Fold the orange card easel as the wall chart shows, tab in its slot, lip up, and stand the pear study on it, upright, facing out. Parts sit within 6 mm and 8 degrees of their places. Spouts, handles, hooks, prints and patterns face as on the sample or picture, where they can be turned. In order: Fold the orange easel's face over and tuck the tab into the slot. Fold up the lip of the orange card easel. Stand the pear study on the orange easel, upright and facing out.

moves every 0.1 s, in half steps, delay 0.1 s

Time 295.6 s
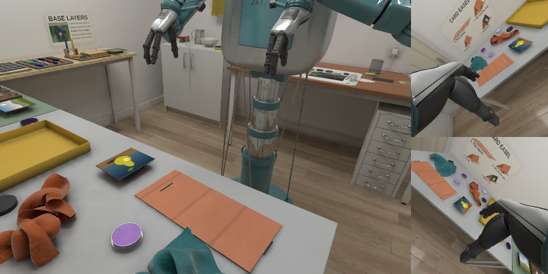C528 R473537460500600500448500415096t515488623i521606624m504606625e467523542 L552533419500600500553500585096t515512623i521394624m504394625e632505415

hold
B503502499
B510506495
B520512490
B530518486
B539523482
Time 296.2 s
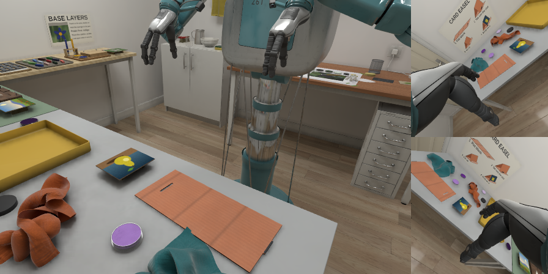C528 R472537453500600500445500416096t515488623i521606624m504606625e467523536 L549533411500600500555500584096t515512623i521394624m504394625e629505405

B546526479
B551529476
B554531475
B556532474
B556532474
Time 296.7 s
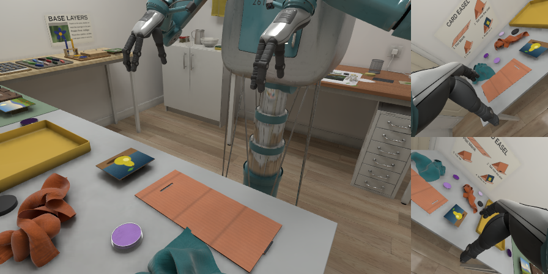C528 R464537430500600500438500422096t515488623i521606624m504606625e467523513 L538533381500600500562500578096t515512623i521394624m504394625e616505368

B553530475
B549528477
B543525480
B535521484
B526515488
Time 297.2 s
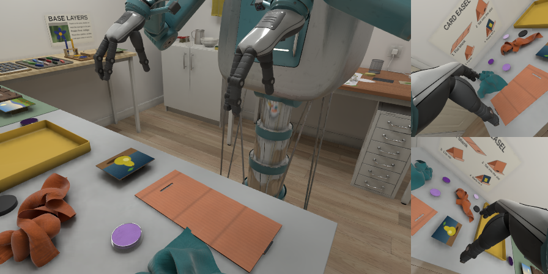C528 R456537409500600500432500427096t515488623i521606624m504606625e466523492 L525533354500600500568500573096t515512623i521394624m504394625e602505335

B517510492
hold
hold
hold
hold
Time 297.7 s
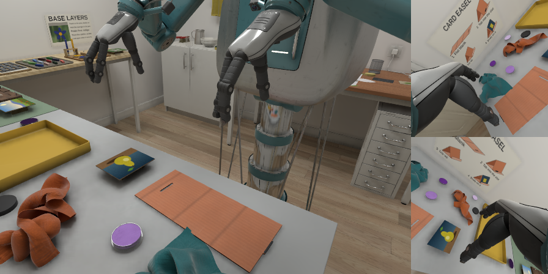C528 R454537407500600500431500428096t515488623i521606624m504606625e465523489 L523533351500600500569500572096t515512623i521394624m504394625e599505330

hold
hold
hold
hold
hold
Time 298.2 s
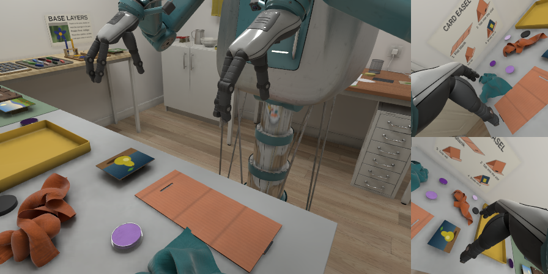C528 R454537407500600500431500428096t515488623i521606624m504606625e465523489 L523533350500600500569500572096t515512623i521394624m504394625e599505330

hold
Ri499500500m500495500
Ri497500500m500471496
Ri495500500m501446477
Ri495500500m502447460
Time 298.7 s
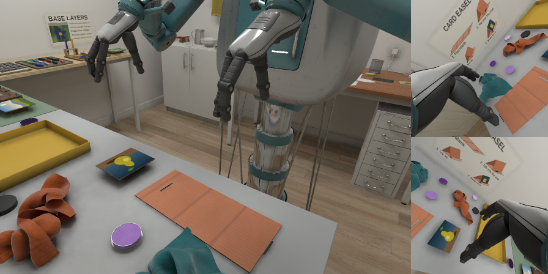C528 R454537407500600500431500428094t515488623i519606624m504588624e465523489 L522533350500600500569500572096t515512623i521394624m504394625e599505330

Rm502467455
hold
hold
Rm500499496
Rm500500498
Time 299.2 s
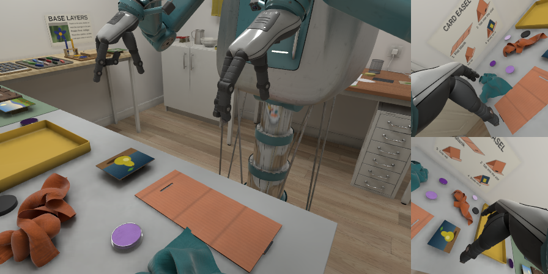C528 R454537407500600500431500428072t515488623i515605624m506543575e465523489 L522533350500600500569500572096t515512623i521394624m504394625e599505330

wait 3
R508516494495498493500t500505502i500489502 L507516495500514503500t500495501i500505501m500506500
R516530487489498488500t500511502i500484502 L515534492499528504500t500489501i500511501m500511500
R522538487488498487500t500511501i500484501 L520542489499534504500t500489501i500512501m500512500
R523538485488498487500t500512500i500489500 L519540490499536504500t500488500i500512500m500512500
R520540486486496485500t500510500i500496500 L516540490500536506500t500488500i500511500m500512500
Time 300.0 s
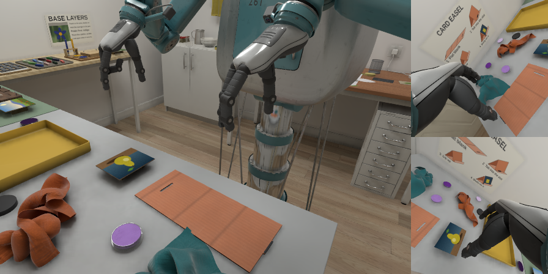C528 R458543404508599493432501427053t515498625i515589626m506544574e470526492 L525540349497600500582502557081t515501624i521406626m504405625e613503330

R520540486485496484500t500511500i500495500 L518540489500534506500t500488500i500511500m500512500
R521540484486498485500t500506501i500492500m500500499 L518540489500534506500t500495500i500502500m500501500
R523542483487498484500t500500499i500499500m499500500 L519540490500536506500t500486499i500508499m500504499
R521542484487496484500t500499500i500499500m500500501 L518540489500536506500t500497500i500503500m500504500
R521542484486496485500t500510499i500490499m500500499 L518538489499534507500t500492500i500506500m500505500
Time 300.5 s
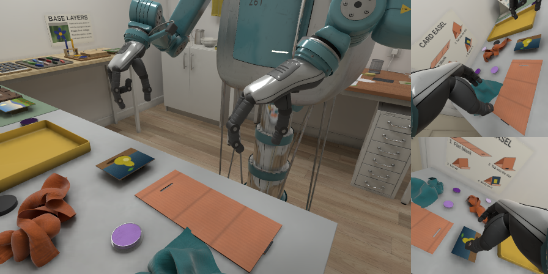C528 R463553400521596483434501425039t515509625i515581626m506544574e476529496 L529549346494600501595506531058t515488624i521417625m504415625e625499331

R521542484486498485500t500501500i500501500m501500500 L518540492498534506500t501483497i500513498m500509499
R521542484485498484500t500504500i500498500 L518540492499534504500t500502500i500499500m500501500
R521542484485498484500t500497500i500506500m500500501 L518540489500536506500i500496500
R520542486486498485500t500499500i500503500 L516540487500536506500
R521540484487496484500 L516538487499534504500
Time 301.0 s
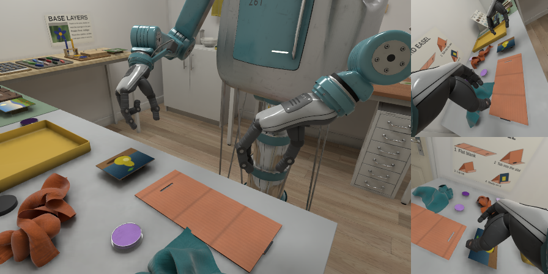C528 R470564395535589472436501423035t515512625i515580626m507544574e482532499 L534560344489599503599511499045t516481624i521422625m504421625e632494331

R521540484487496484500 L516538490499534504500t500502500
R519538487488498487500 L518540489499536504500
R518534489489498488500 L516540487499536504500
R515530489491498489500 L516538487500534506500e487514500
R512526489492498491500 L515536492500532506500
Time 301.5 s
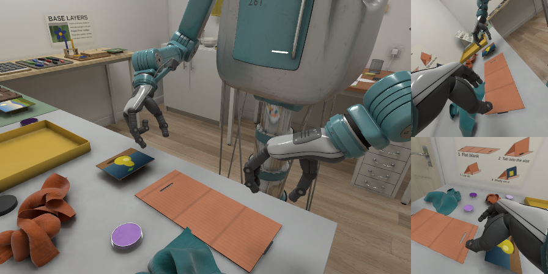C528 R476574391548579463438500421037t515511625i515583626m506544574e486534498 L539571340486599506593515465051t515486624i521420625m504420625e628493329

R508514494 L508522497499522504500
R503504497497500497500
hold
R500500500500500500500
hold
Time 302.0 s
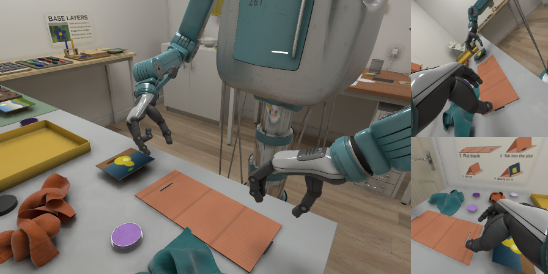C528 R477577390551576460439500421037t515511625i515583626m506544574e486534498 L540575339485599508587517454051t515486624i521420625m504420625e627495330

hold
R511524481 L489512498
R524548460 L480526496
R527566450 L475536495
R523570454 L480538496
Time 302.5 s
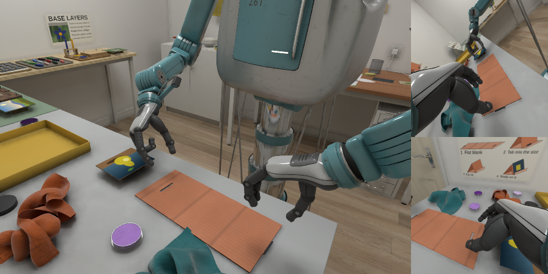C528 R481585383551576461439500421037t515511625i515583626m506544574e489537490 L537580339485599508587517454051t515486624i521420625m504420625e623499330

R516566472 L486542498
R506556490 L493546499
R501542498 L497544500
R500528500 L499538502
R499518502 L498532499
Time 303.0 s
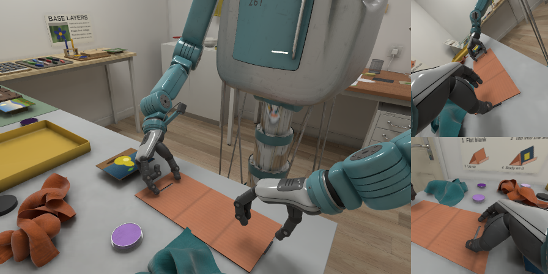C528 R483598379551576461439500421037t515511625i515583626m506544574e490539484 L535590338485598508587517454051t515486624i521420625m504420625e619506332

R500516503 L500528500
Rt498501500 L500518500
R503516503t497501500
Rt496502500i498502500
Rt495502500i497503500
Rt495503500
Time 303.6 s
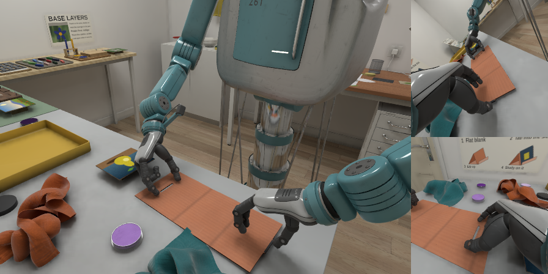C528 R483598378551576460439499421038t517509625i516581626m506544574e489538483 L535595339485599508587517454051t515486624i521420625m504420625e617510334

Rt494503500i497504500
L498500496
Ri497504499
Rt494504499i497504499 L497500497
Ri497505499
Rt494504499
Rt494504500
Rt493504500 L497506500
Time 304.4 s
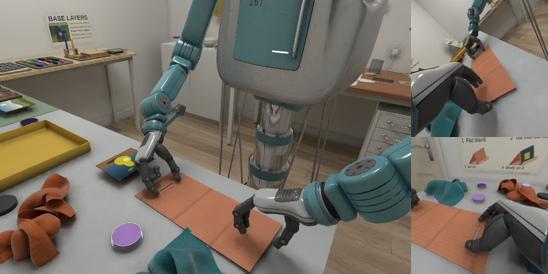C528 R483598378551576460439500421038t516510624i515582625m506544574e489538483 L535595338485599508587517454051t515486624i521420625m504420625e617510334

R502520504i498504500 L494514500e487506502
Rt493505500 L492518501e485508503
R502520504 L490514502
Rt492505500i498505501 L488510505
L484508510
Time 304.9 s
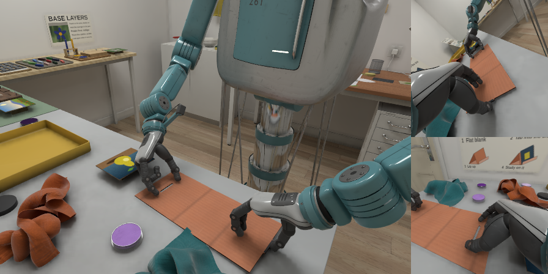C528 R483598379552576460439500421038t516510624i515583625m506544574e489538483 L533597339485599508587517454053t516488624i521420625m504420625e614511335

L484506513
L485506511502502501500t499495500
L487502510t500493500
Rt491505499 L492494506t500491500
L495486503
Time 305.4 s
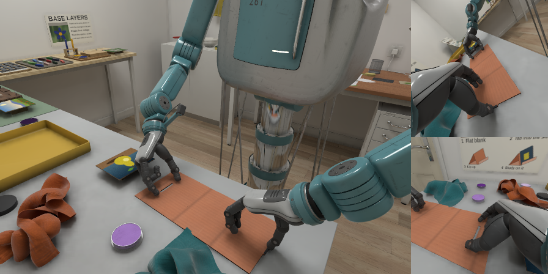C528 R483598379551576460439499421038t516510625i515582626m506544574e490538483 L531597341486599507587516454056t514491624i521420625m504420625e613511334

Ri498506499 L493478505t501491500
L489472506t502490500
L487466510t502489500
Rt490506498 L481460513t503488500
L476456519t503486500e494472482
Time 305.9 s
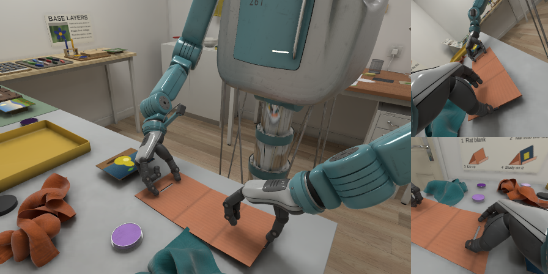C528 R483598379551576460439500421038t516510624i515582625m506544574e490538483 L530591341485599507587516454058t513493624i521420625m504420625e614507332

Ri498506500 L468456522t504483499e487472481
Rt490506499 L462460528t504481499
L477470517505500504500t505477499
L508488494506500508500t505476498
Rt491505500i499504500 L536512473506500511500t505478498
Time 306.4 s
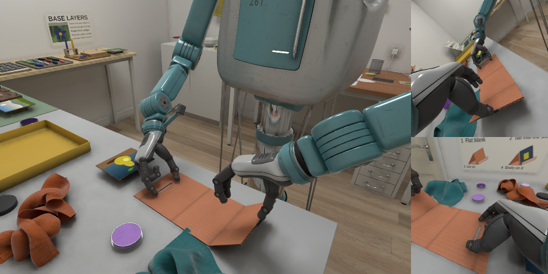C528 R483598379551576460438500421038t515511624i515584625m506544574e490538483 L525581345485599507587517454058t514493625i521420625m504420625e612501328

L546534465508500512500t503483498
Ri499503500 L540548469508500512500t501497500
L528556477507500514500t498510501
L513554488507500511500t497514501
Ri499503500 L500544497t498511501
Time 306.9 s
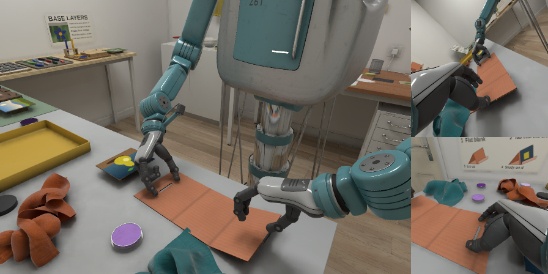C528 R483598379552576460439500421038t515511624i515584625m506544574e489538483 L534591338474596514584530455043t517478624i521420625m504420625e620512337

L494528500t499506500
Ri499502500 L496514499
hold
L498502499t500501500
hold
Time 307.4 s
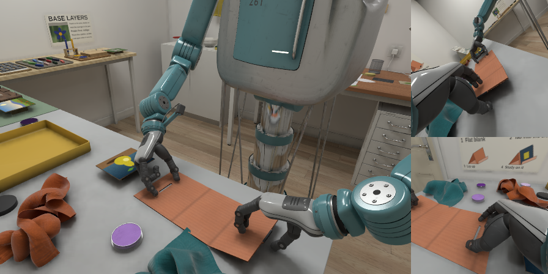C528 R483598379552576460439500421038t515511624i515584625m506544574e489538483 L534596338473595515584531455052t515486624i521420625m504420625e618515339

hold
L484500507
Rt491505500i499502500 L470496516500498500500e485498495
Rt492505500 L462484523e488490490
Ri499501500 L465472523e492486485
Ri499501499 L466468524e492484485
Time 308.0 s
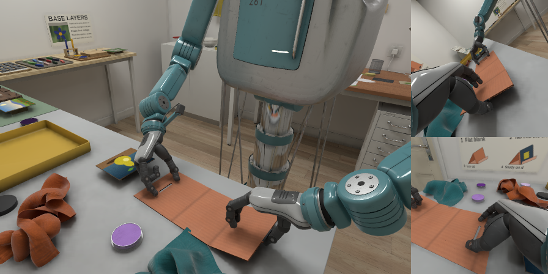C528 R483598379552576460439500421038t515511625i515583626m506544574e489538483 L529593342473595514584531456054t515489624i521420625m504420625e616513337

Rt496503500 L465468525
Rt499505500i501495500m500500499 L462478528t500496500
Rt499508499i500492500m500500497 L461490530t500496501
Rt499507499i500493500 L464504527t500496501
Rt498506499m500500497 L468516522t500496501
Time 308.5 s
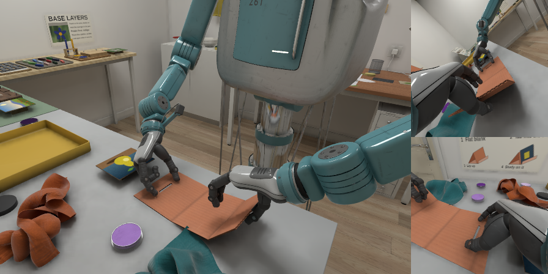C528 R482598379551576460439500421038t518511625i516582625m506544573e489538482 L521587348473595514584531456053t515488624i521420625m504420625e612511335

Rt497503500i499496500m500500497 L474526518
Rt497501500i499497500m500500497 L479526516498500499500
Ri499498500 L481506516495500493500t501495500
Rt497500500i499499500 L480486514493500486500
Rm500500501 L476470516491500479500t503492499
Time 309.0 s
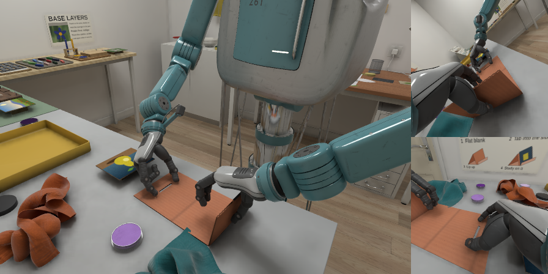C528 R482599378551576459438499421035t518513624i516582625m506544569e489538483 L515591353476596512585527455056t513491625i521420625m504420625e604511333

Rt497499500m500500502 L473466519490502475500t503490499
Ri499500500m500500503 L470466522487502473500t503489499e409410464
L468468525485500471500t503489499e414432484
Rm500500502 L464470527485498471500t503489499e419456502
L458476530485498469500t503489499
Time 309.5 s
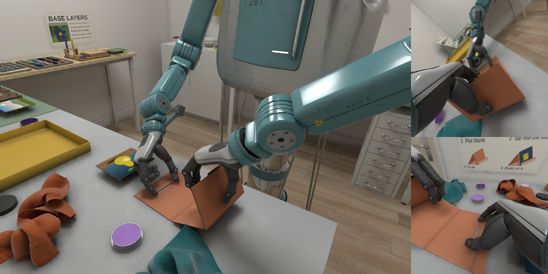C528 R482599378551576459438499421035t518513624i516582625m506544572e489538483 L509582357499600500588501453054t514489624i521420625m504420625e583492326

L455486530482500466500t504489499
L457496529482500466500t504490500
L476494516
Rm500500501 L505484497503500505500
L538472472512500523500
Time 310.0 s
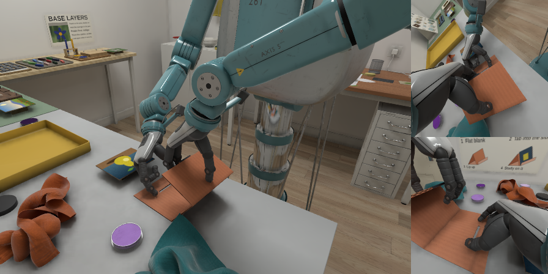C528 R482599378551576459438499421035t519513624i516582625m506544572e489538483 L501578362523597488585474455051t516486624i521420625m504420625e567488332

L560460454515498529500
L574454442516500530500t501497500
L582456436516500530500t500499500
R507514504 L587470435516500527500t499507500i500496500m500496500
R506506500 L589490442515500523500t498511500m500495500
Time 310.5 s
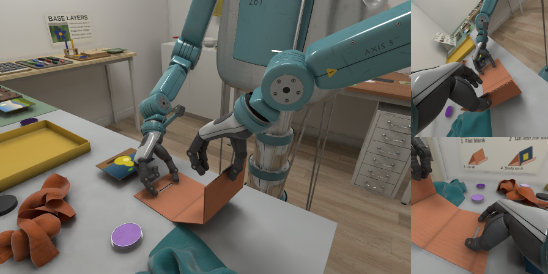C528 R482599378551576459438499421035t519513624i516582625m506544573e489538483 L518567350496600501588504453044t518479624i521420625m504420625e604484321

R501498498 L587506445511500520500m500496500
R497492503 L582514444508500515500t498507500
R488490511t498499500 L571524445505500512500t499503500
R475496520t499498500i500501500m500500501 L558540455505500510500
R476506519 L540552469505500507500
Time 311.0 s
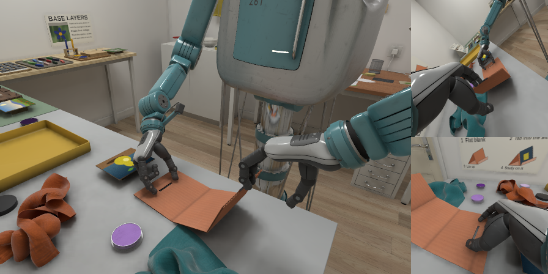C528 R481597380551577461439500421036t516512624i515582625m506544573e488537485 L539570336481598510587522455060t515491624i521416625m504416625e627491328

R487514510 L523556483e497530510
R499518502 L511544494
R500518500 L504522498
R503518503
R504518501t497502500
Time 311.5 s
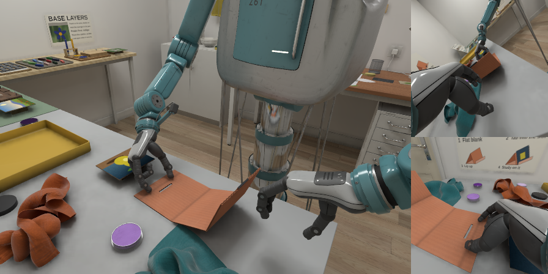C528 R478599381551576460439500421039t517509624i516581625m506544574e486536484 L543580332478597511586524455060t515491624i521416625m504416625e626496330

Rt497503500
Rt496503501i498503501
Rt495504501i497504501
R506518502t495505500 L481502513
L452506538500502500500
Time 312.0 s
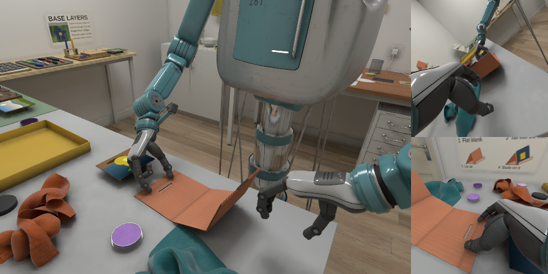C528 R478598381551576460439500421039t517509625i516581626m506544574e485536484 L542580333479597511586524455060t515491624i521416625m504416625e626497330

Ri497505500 L436500550
Rt495505500 L439488543
Ri497505499 L446478535e462486483
Rt494506500 L449476532e460480482
Ri497505499 L449478532
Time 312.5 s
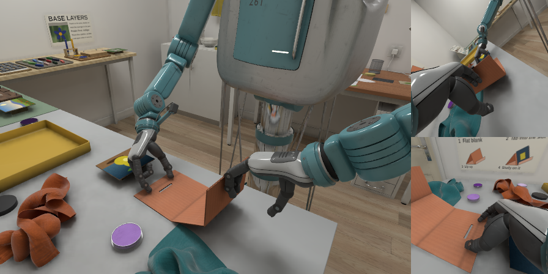C528 R478598381552576460439500421038t517509625i516582626m506544574e486537484 L527577345479597511586524455060t515491624i521416625m504416625e615496326

Rt494506499 L452486535
Ri497505499 L462494528
Rt494506499 L481498513
Ri496505500
Rt493507500 L498502499i500498500
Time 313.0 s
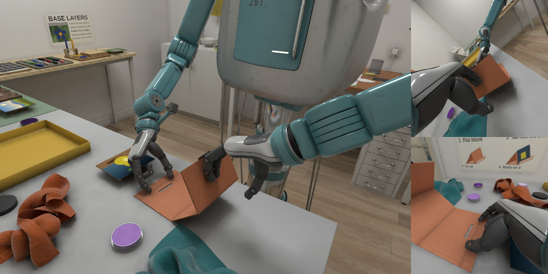C528 R478598381552576460439500421039t516510624i515583625m506544574e486537484 L520574350478597511586524455059t515491624i521417625m504416625e608494325

hold
Li500497500
L493502502502500501500
L478506513507500514500i500497501
Rt494507499i498505499 L464510524515500526500i501497501
L460512529517500533500
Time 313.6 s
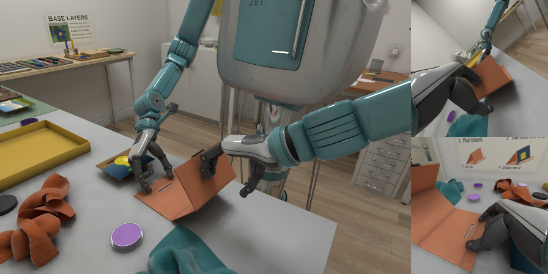C528 R478598381552576460439500421038t515510624i515583626m506544574e486537484 L517575353472595515584531455060t515491624i521416626m504416625e609498326

Rt494508499 L457512529517500533500i501497500
Ri498505500 L454516532518500534500i500497500
L452524535517500533500
L450530536510498522500
Rt493508500 L452534535i500501499e459550554
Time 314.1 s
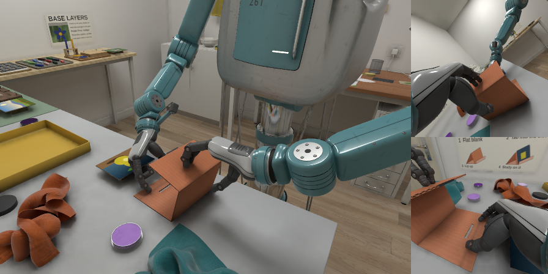C528 R478598381552576460439500421038t516510624i515583625m506544574e486537484 L505578362447579529570561462062t515491624i521413626m504415625e609521343

L457534532497500492500i500502499
L464532527491500479500
Rt493507499 L470526519485500471500i500502500
Ri498504500 L476522516482500466500m500503500
L478520513482500466500i500503501m500504501
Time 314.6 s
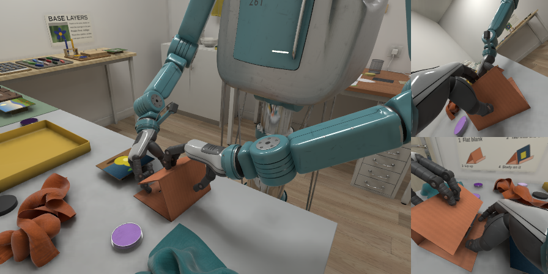C528 R478598381552576460439500421038t516511625i515583625m506544574e486537484 L495585370457587523577549459063t515491624i521414625m504413625e598525346

L481520513482500466500m500505501
L484518510485500469500
Rt492508499 L490518502485500471500i499502500m500505500
L497524500490500475500
L498526496491498479500
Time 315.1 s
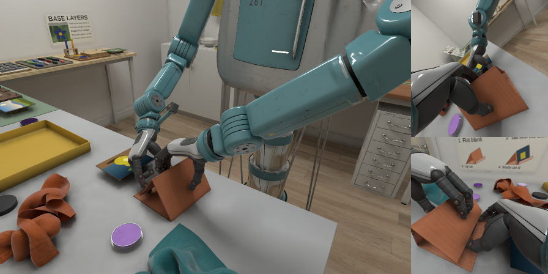C528 R478598381552576460439500421038t516510624i515583625m506544574e486537484 L492589372481598509586521453060t515491624i521416626m504415626e573502335

L496526499495498485500m500504500
L494520500495500490500i501499500
L495516503
L495514503m500504499
L496514505
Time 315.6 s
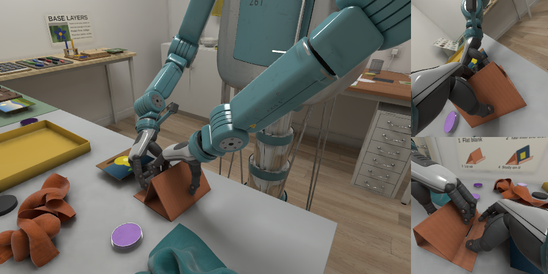C528 R478598381552576460439500421038t516511624i515583626m506544574e486537484 L491593372490599505588511454063t515494624i521416626m504416626e561495338

L495512506t500496501
Ri498503499 L493510508t500494501m500502500
L493508508t500493501m500501500
Lt500493501i500501500
Rt493507499 Lt501489500i500504499m500501500
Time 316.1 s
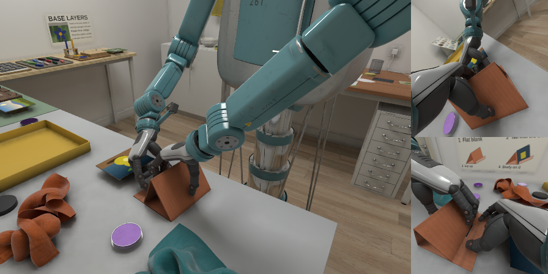C528 R478598381552576460439500421038t516511624i515584625m506544574e486537484 L490593373491600504588509454066t515497624i521416626m504418625e559495340

Ri498502500
hold
R502518501t493505500i498504501 L498506506
R502512501t493504500 L500496500503502503500i500500501
R502506501i498505500 L502484494505506504500t500490501
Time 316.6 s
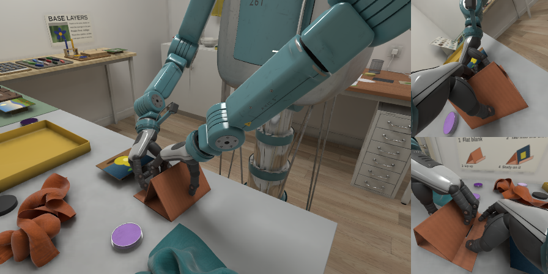C528 R478598381552576460439500421038t515511624i515584625m506544574e486537484 L490593373492600504588509453063t515496624i521420625m504418625e558495340

R502496501 L501472496506508508500t500492501m500503500
R502486501t495501500 L500466500508508512500t499493500i500503500m500506500
R500482500i501500500 L502470504508508515500t500493500i500504500
R497484500t503496500i502497500 L507478498508506515500t500492499i500505499m500504500
R495490503t505496500 L511488491t500499500i500502500m500501500
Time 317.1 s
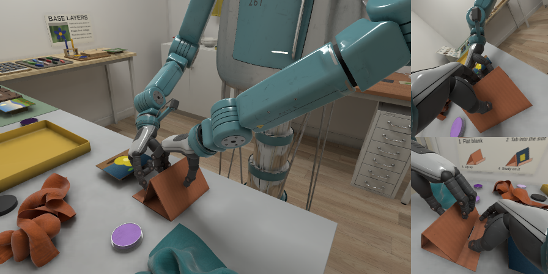C528 R478595381551576461439500421038t510513624i514587625m506544574e487537486 L490585372482598511583521448045t515483624i521423625m504423625e572501334

R492496506t505496500 L513496488t500496500i500506500m500506500
R493500505 L509500492502500501500t500492500i500511500m500511500
Lt500489500i500512500m500512500
R500500500 Lt500489500i500512500m500512500
Lt500501500i500501500m499500500
